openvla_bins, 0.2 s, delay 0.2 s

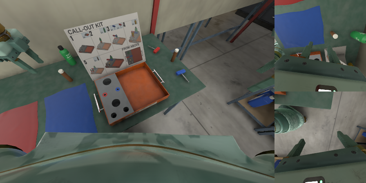R 452 -48 342, 0 47 88, 71 -62 33, 110. L -438 -112 395, 0 48 88, -7 -88 48, 50. Base. Head 1 62. Camera 527, 0 -47 -88

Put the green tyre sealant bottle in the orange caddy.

128 128 128 128 128 128 255 128 128 128 128 128 128 115 132 133 120 128 128
